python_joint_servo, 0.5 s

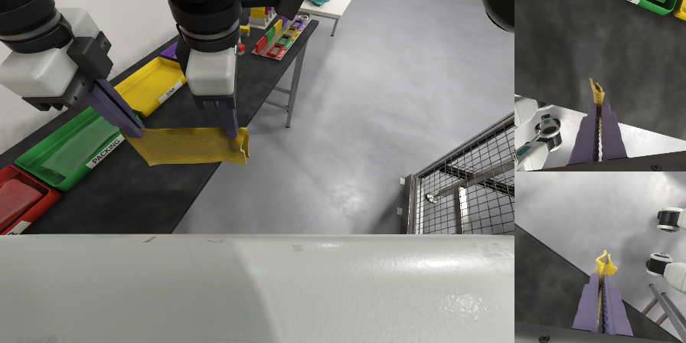R joints 108 5 -87 94 102 -93 -1, 390 51 201, 10 0 -99, -99 -1 -10, 6. L joints 105 59 -82 122 102 -101 -25, 386 242 202, 10 0 -99, 99 1 10, 5. Torso joints 363. Base. Head 0 60. Camera 137 0 465, 50 0 -87, 0 -100 0
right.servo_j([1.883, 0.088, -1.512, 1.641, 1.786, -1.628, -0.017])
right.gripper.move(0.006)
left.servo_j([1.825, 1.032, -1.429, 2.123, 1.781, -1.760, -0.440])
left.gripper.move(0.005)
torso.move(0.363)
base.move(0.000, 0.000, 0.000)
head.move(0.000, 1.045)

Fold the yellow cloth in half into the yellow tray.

right.servo_j([1.884, 0.084, -1.513, 1.638, 1.786, -1.631, -0.016])
right.gripper.move(0.007)
left.servo_j([1.825, 1.036, -1.428, 2.125, 1.780, -1.759, -0.443])
left.gripper.move(0.004)
base.move(-0.026, 0.003, -0.238)
